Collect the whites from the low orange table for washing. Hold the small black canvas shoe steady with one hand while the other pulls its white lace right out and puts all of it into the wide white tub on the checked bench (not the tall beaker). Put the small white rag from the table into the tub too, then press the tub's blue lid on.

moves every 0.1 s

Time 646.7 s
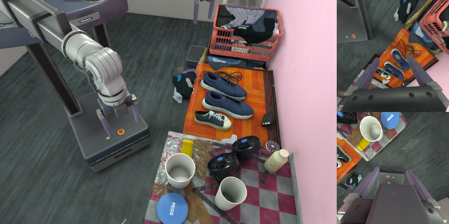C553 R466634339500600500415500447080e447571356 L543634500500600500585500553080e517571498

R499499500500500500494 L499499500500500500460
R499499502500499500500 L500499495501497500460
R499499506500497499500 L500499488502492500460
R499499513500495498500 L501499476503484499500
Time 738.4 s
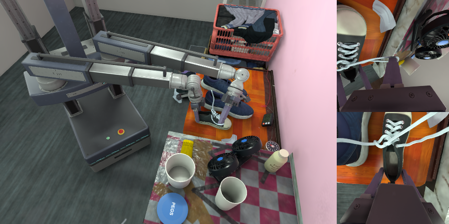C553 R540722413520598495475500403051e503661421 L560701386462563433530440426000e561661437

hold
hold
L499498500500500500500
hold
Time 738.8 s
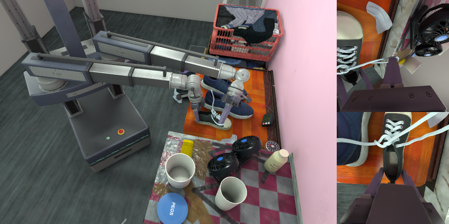C553 R540722413520598495475500403051e503661421 L560701386461563433526437427000e561661437

hold
hold
hold
hold
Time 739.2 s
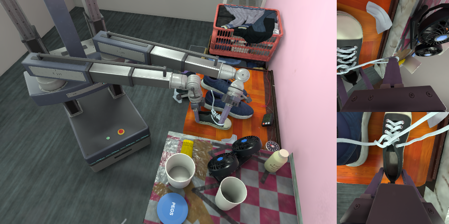C553 R540722413520598495475500403051e503661421 L560701386461563433526437427000e561661437

hold
hold
hold
hold
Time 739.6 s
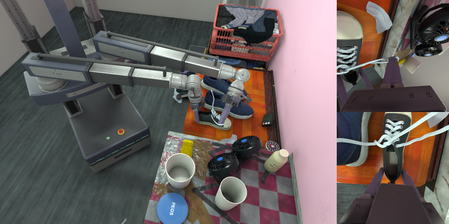C553 R540722413520598495475500403051e503661421 L560701386461563433526437427000e561661437

hold
hold
hold
hold
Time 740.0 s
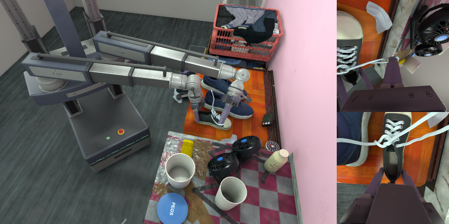C553 R540722413520598495475500403051e503661421 L560701386461563433526437427000e561661437

hold
hold
hold
hold
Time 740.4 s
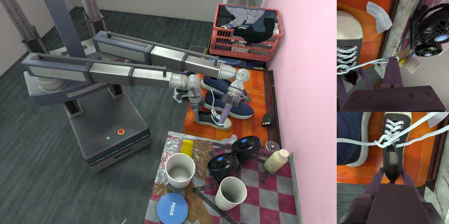C553 R540722413520598495475500403051e503661421 L560701386461563433526437427000e561661437

hold
hold
L499499500500500500512
hold
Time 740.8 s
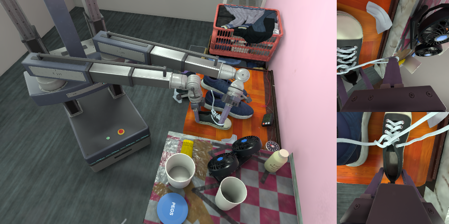C553 R540722413520598495475500403051e503661421 L560701386461563433526437427000e561661437

hold
hold
hold
hold
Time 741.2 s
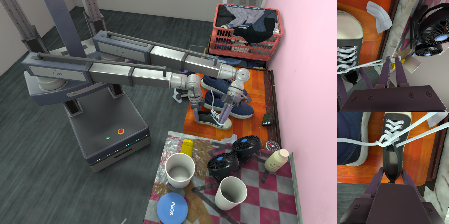C553 R540723413520598495475500403051e503661421 L560701386461563433526437426011e561661437

hold
hold
hold
hold
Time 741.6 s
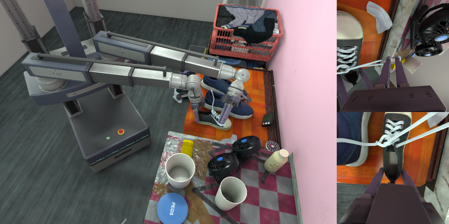C553 R540723413520598495475500403051e503661421 L560701386461563433526437426011e561661437

hold
L500495506500495506500
L500491513502488512508
L500492520507479521500
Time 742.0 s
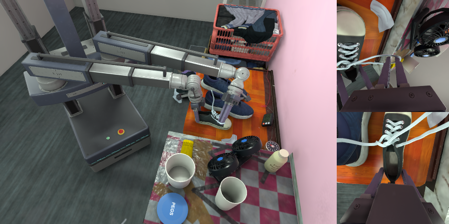C553 R540723413520598495475500403051e503661421 L560699388461561431535440428012e561661440

L500495523512473527510
L500499523516468531500
L500504522518466531500
L500508520519466530500
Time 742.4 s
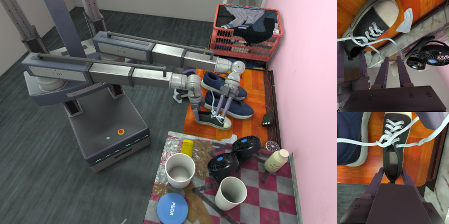C553 R540722413520598495475500403051e503661421 L561699397467561428579476444022e557661449

L500511519519467527500
L500511516516473521500
L499508511512480515500
L500504505506489508500
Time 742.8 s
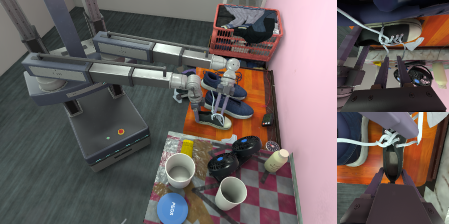C553 R540722413520598495475500403051e503661421 L561704403474568431596512476022e553661453

hold
hold
hold
hold
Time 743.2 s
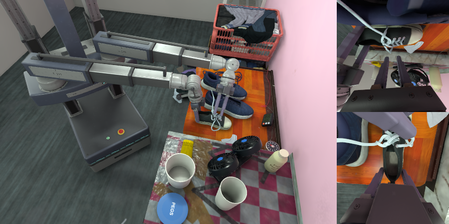C553 R540722413520598495475500403051e503661421 L561704404475568431597515480022e552661453

hold
hold
hold
hold
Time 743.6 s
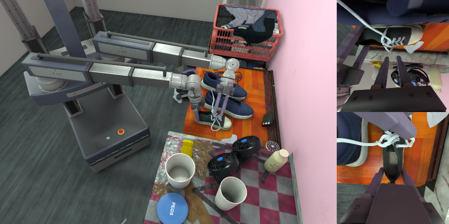C553 R540722413520598495475500403051e503661421 L561704403475568431597515480022e552661453

L502503496503500499495
L506509491506500498500
L508515488510500496500
L508518489512500495500
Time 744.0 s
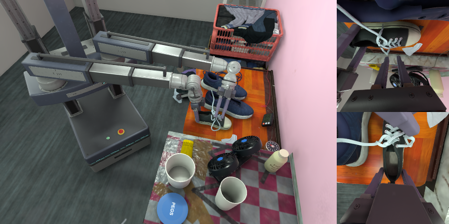C553 R540723413520598495475500403051e503661421 L563708401477574437597514481017e553661448

L505517493512500495500
L502515497511499495500
L499511500509499496500
L498508500508500497500
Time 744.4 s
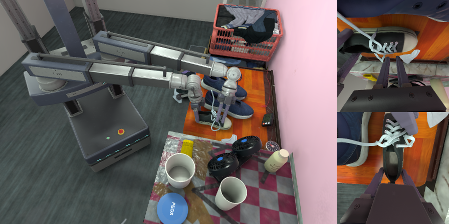C553 R540722413520598495475500403051e503661421 L564714399482584449598511484017e552661440

L499507500507500497500
L499506499506500497500
L499504499505500498500
L499502499503500499500
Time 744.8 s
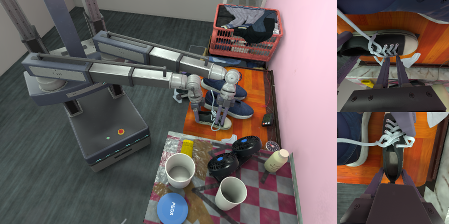C553 R540722413520598495475500403051e503661421 L564717399485588456598509484016e550661436

hold
hold
L500499500500500500483
hold
